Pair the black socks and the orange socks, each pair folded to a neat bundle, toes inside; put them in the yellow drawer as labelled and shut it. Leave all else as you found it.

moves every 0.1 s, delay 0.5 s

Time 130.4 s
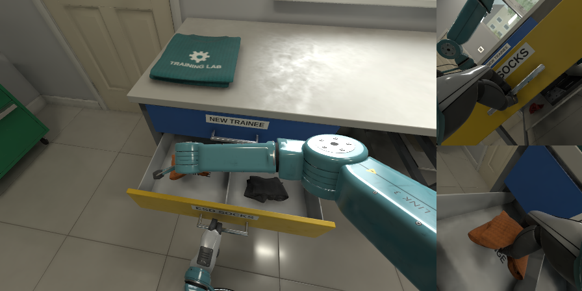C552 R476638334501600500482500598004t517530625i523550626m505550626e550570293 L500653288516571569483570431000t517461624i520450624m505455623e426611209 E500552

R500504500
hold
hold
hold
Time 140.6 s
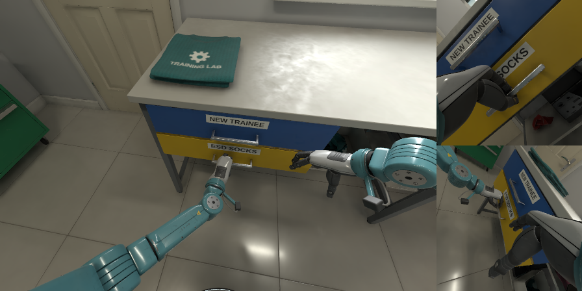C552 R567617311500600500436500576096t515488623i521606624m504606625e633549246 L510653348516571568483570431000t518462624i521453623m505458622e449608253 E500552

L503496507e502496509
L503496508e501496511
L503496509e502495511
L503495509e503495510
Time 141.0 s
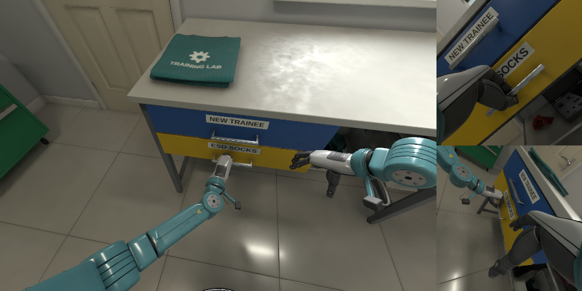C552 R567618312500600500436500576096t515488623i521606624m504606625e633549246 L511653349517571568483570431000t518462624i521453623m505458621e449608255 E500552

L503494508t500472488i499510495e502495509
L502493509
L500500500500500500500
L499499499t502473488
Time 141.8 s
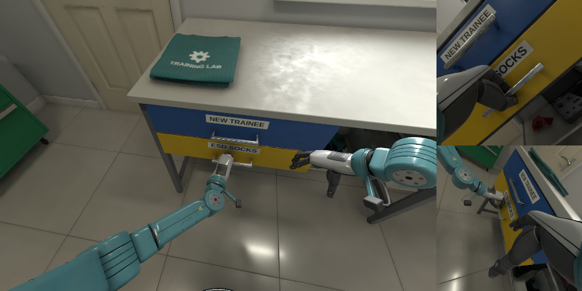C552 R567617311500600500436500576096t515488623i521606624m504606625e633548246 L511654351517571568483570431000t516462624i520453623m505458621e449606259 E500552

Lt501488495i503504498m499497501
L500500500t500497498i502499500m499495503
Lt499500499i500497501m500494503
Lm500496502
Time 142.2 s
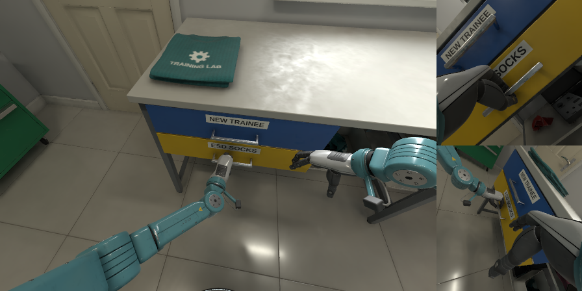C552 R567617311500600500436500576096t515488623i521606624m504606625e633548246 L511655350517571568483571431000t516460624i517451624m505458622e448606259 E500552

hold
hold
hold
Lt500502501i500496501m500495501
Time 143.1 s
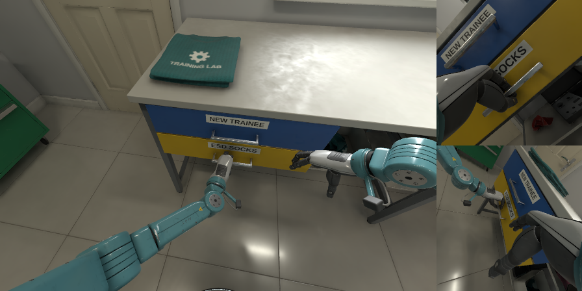C552 R567617311500600500436500576096t515488623i521606624m504606625e633549246 L511655350517571568483570431000t515461623i521448625m504451624e449606259 E500552

Li500488500m500480503
Li500488501m500476504
Li500489501m500474504
L501494507i501489501m500473504
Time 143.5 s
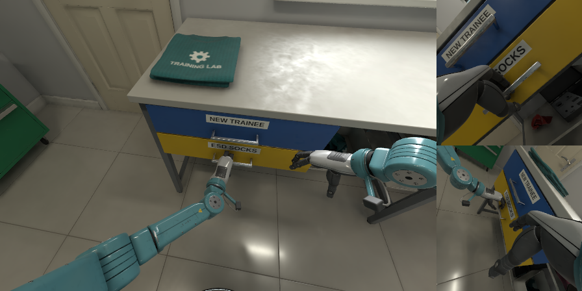C552 R567617311500600500436500576096t515488623i521606624m504606625e633549246 L511655349517571568483570431023t515477624i521435625m504443622e448606258 E500552

L500487503m500473504
L498480498i501491502m500473504
L496478493m500475503
L495480489i500500501m499480502
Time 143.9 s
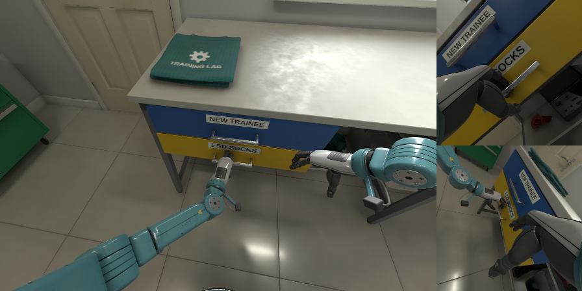C552 R567617311500600500436500576096t515488623i521606624m504606625e633549246 L511656349517571568483570431030t515478624i521430624m504438622e448606258 E500552

L494483485i500507500m499488501
L491486480i500508499m499501501
L483488474m500515500
L476490468m500518499
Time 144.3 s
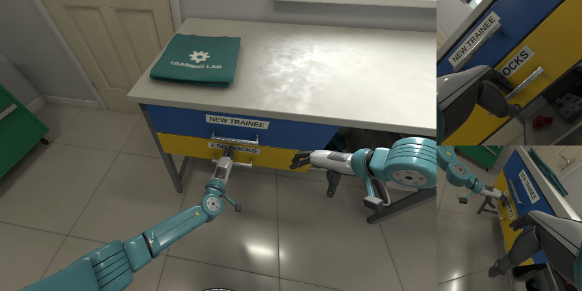C552 R567617311500600500436500576096t515488623i521606624m504606625e633548246 L510651346517571569483571431042t515479624i522420626m505423625e445608255 E500552

L472491466m500514499
L472491466m500507499e465498475
L478492473
L484495481
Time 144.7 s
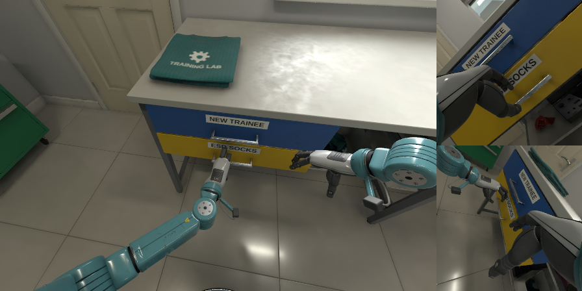C552 R567617311500600500436500576096t515488623i521606624m504606625e633549246 L507644339517571568483570431046t515479624i522426626m504410627e438610248 E500552

L492498490
L497499496
hold
hold
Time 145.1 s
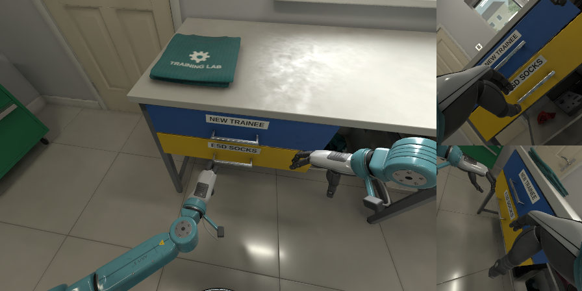C552 R567617311500600500436500576096t515488623i521606624m504606625e633549246 L495640325517571568483570431036t515479624i522427625m504427626e424611237 E500552

hold
hold
hold
hold
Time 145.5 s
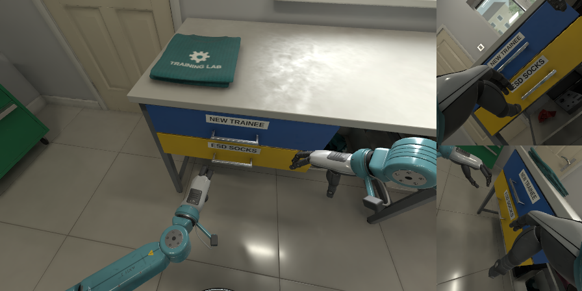C552 R567618311500600500436500576096t515488623i521606624m504606625e633549246 L492639321517571568483570431036t515479624i522427625m504428625e418610233 E500552

hold
hold
hold
hold
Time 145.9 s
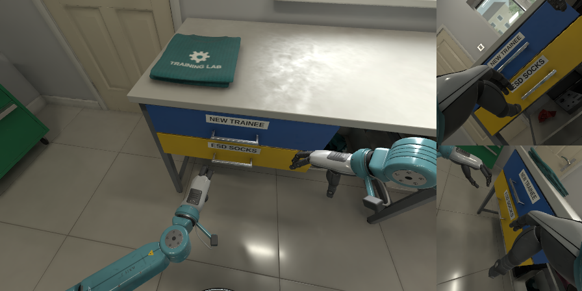C552 R567618311500600500436500576096t515488623i521606624m504606625e633549246 L492639321517571568483570431036t515479624i522427625m504428625e418610233 E500552

hold
hold
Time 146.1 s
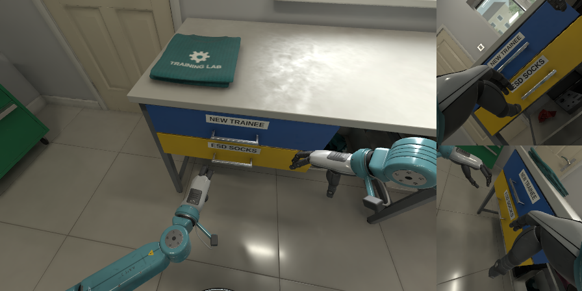C552 R567617311500600500436500576096t515488623i521606624m504606625e633549246 L492639321517571568483570431036t515479624i522427625m504428625e418610233 E500552

hold
hold
hold
hold
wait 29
done
